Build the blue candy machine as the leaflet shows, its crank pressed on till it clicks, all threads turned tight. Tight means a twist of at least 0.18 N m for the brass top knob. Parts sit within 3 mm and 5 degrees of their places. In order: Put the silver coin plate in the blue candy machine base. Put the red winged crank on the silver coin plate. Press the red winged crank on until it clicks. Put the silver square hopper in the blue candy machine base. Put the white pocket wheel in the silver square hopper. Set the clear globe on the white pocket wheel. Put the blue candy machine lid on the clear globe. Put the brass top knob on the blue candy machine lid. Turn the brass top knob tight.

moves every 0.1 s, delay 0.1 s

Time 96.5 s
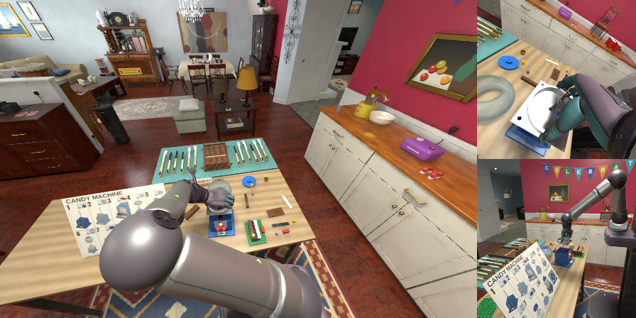C541 R479666360504597522598492518096t516481620i521593626m505593626r487588622l472590609e468563273

R502542499
R502531499
R501522498
R501512499
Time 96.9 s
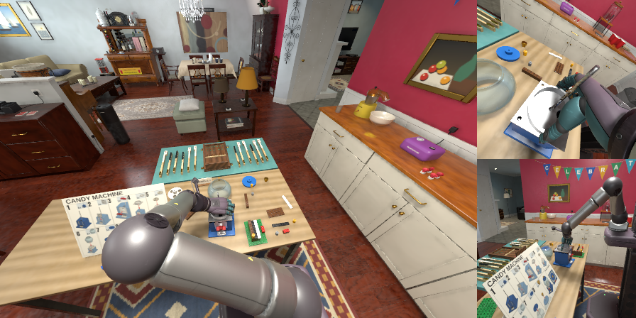C541 R479679360504597522598492518096t515481620i522593626m505593626r487588622l472590609e462572277

hold
hold
hold
Rt500508503i499489501m500493500r501500500
Rt500499500i500499500m500499500r500501500
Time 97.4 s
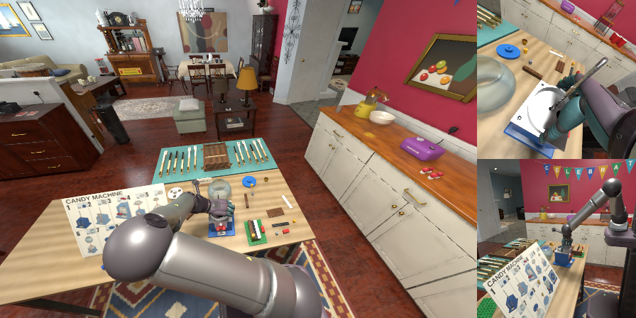C541 R479681360503597522598493518096t516480620i521594626m505593626r487588622l472590609e460573278

Rt500498499i500502500m500502500r500502500l500502499
Rt500496497i500504500m500504500r500504500l500504498
Rt499495495i500513497m500517497r500516500l499513494
Rt500487489i500525489m500526491r500526493l499527484
Rt499492494i500520490m500520491r500523493
